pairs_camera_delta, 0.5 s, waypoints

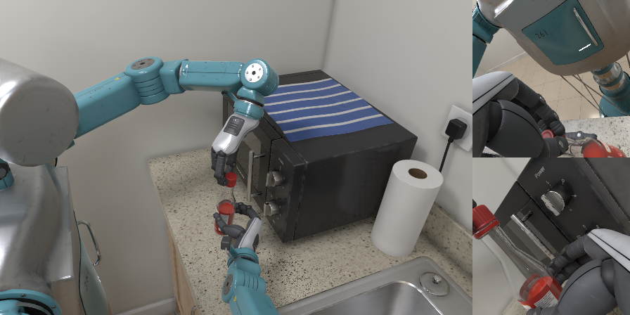R -20 132 907, -60 -39 70, 80 -32 51, 38, tips 16 19 124, 21 72 125, 4 73 126. L -23 36 845, -3 81 58, 52 -48 71, 8, tips 15 -36 123, 21 -51 122, 4 -67 126. Camera 1672, 3 -81 -58

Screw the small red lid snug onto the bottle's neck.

R: position x=-1 y=+0 z=+0 rotation rx=+0.0 ry=+0.7 rz=+0.3 grip=-15 thumb thumb_x=+1 thumb_y=+30 thumb_z=-9 index index_x=+0 index_y=-17 index_z=-4 middle middle_x=+1 middle_y=-11 middle_z=-4 | L: position x=+0 y=+0 z=+0 rotation rx=+0.1 ry=+0.0 rz=+0.0 grip=+2 thumb thumb_x=+0 thumb_y=+1 thumb_z=-1 index index_x=+0 index_y=-1 index_z=-1 middle middle_x=+0 middle_y=-3 middle_z=+0
